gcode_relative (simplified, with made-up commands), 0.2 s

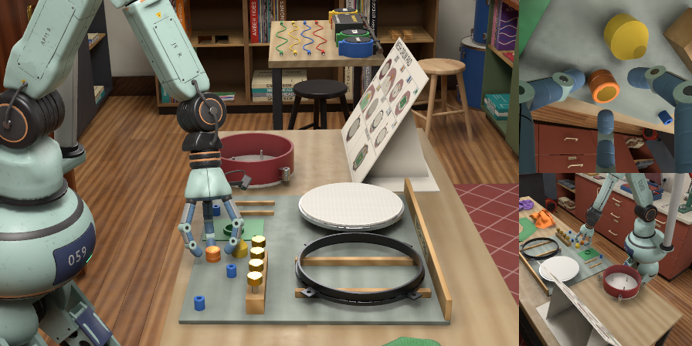R 392 -48 884, 19 -33 -93, 46 -80 38, 47, tips 0 -30 146, 28 16 147, -28 16 146. Base. Camera 938 -1162 1538, -34 86 -38, 93 36 -3

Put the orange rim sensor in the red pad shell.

G91 G1 X0.2 Y-0.2 Z-1.7 A2.2 B1.5 C0.1 S40.1
M100 (thumb) 0.0 4.8 -0.1
M100 (index) -3.4 -2.2 0.0
M100 (middle) 4.0 -2.1 0.1
